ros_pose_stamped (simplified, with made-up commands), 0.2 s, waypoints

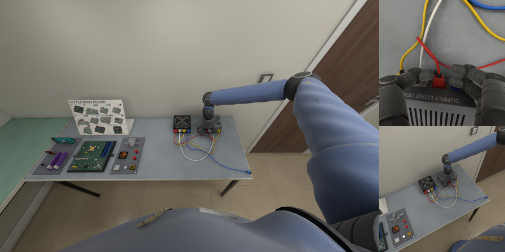R 755 -161 842, 3 -9 -100, 1 100 -9, 33, tips 0 -29 158, 15 26 160, -15 27 160. Base. Camera 136 -6 1698, 63 0 -77, -1 -100 0
pose: {position: {x: 0.7548, y: -0.1606, z: 0.8423}, orientation: {x: 0.006, y: 0.999, z: -0.045, w: 0.018}}
gripper: {position: 0.0328}
thumb: {thumb_x: 0.0000, thumb_y: -0.0286, thumb_z: 0.1584}
index: {index_x: 0.0152, index_y: 0.0265, index_z: 0.1601}
middle: {middle_x: -0.0152, middle_y: 0.0270, middle_z: 0.1603}
base: {forward: 0.0000, left: 0.0000, turn_left: 0.000}

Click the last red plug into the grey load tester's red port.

pose: {position: {x: 0.7469, y: -0.1613, z: 0.8597}, orientation: {x: 0.007, y: 0.999, z: -0.045, w: 0.017}}
gripper: {position: 0.0432}
thumb: {thumb_x: 0.0000, thumb_y: -0.0336, thumb_z: 0.1584}
index: {index_x: 0.0152, index_y: 0.0307, index_z: 0.1603}
middle: {middle_x: -0.0152, middle_y: 0.0310, middle_z: 0.1603}
base: {forward: -0.0001, left: 0.0000, turn_left: 0.000}
